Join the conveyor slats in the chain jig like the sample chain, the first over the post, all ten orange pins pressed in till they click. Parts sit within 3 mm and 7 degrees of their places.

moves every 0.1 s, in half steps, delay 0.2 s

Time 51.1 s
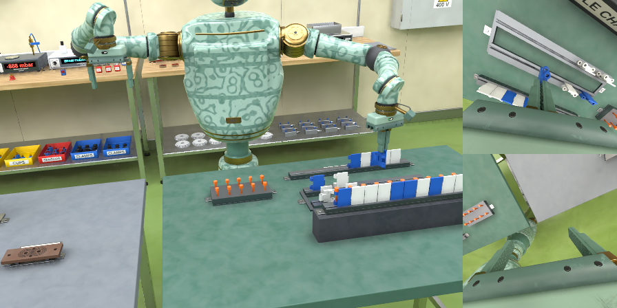C525 R398589598500600500400500505110e362564653 L613649581500600499402500480003e629588652

L455512549501612502500
L454518545502612499500
L453524541500610500500
L453530535500608500500
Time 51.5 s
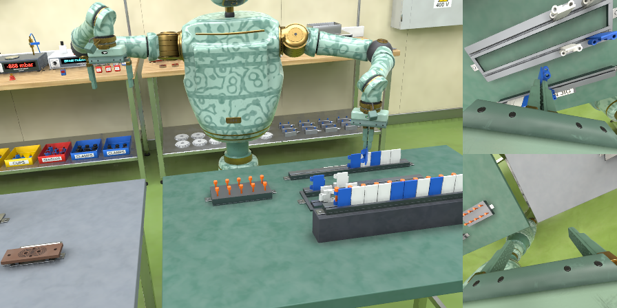C525 R398589598500600500400500505110e362564653 L602652592501600499425501566003e631585657

L453536535500604500500
L452542552500576500500
L457542567500544500500
L474530566500520500500
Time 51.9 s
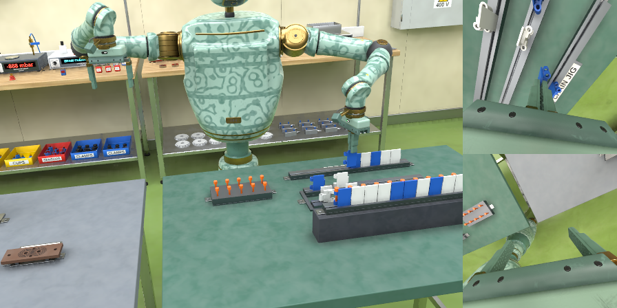C525 R398590598500600500400500505110e362564653 L594659599501600499476501597003e631586659

L488516551
L496508527
L499502509
hold
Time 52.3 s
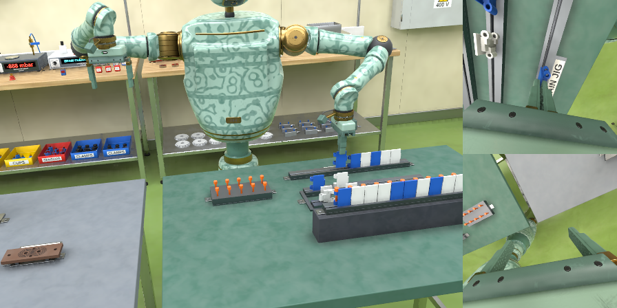C525 R398589598500600500400500505110e362564653 L590664610501600499485501599003e632582662

hold
L500508500502502499500
L502516499501502497500
L503520501
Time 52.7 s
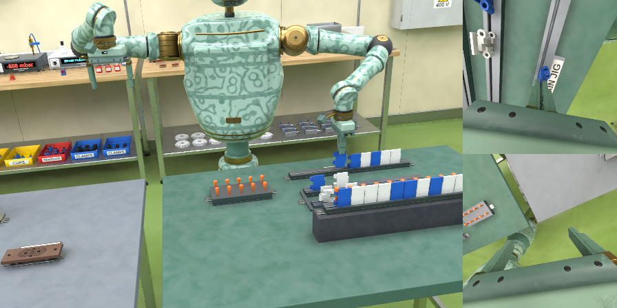C525 R398589598500600500400500505110e362564653 L590665610501600500486500599003e632583662

L503518501501500497500
L510512503
L516504503
L520500504
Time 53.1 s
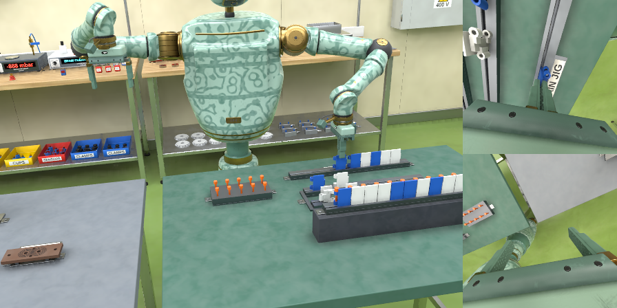C525 R398590598500600500400500505110e362564653 L591668610502600500486500599003e632585661

L520500504
L514500504
L507500502500500500513
hold
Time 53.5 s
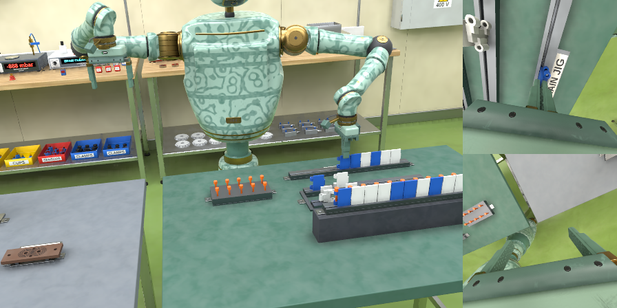C525 R398589598500600500400500505110e362564653 L594668610502600500486500599003e632582663

L500498500
hold
hold
hold
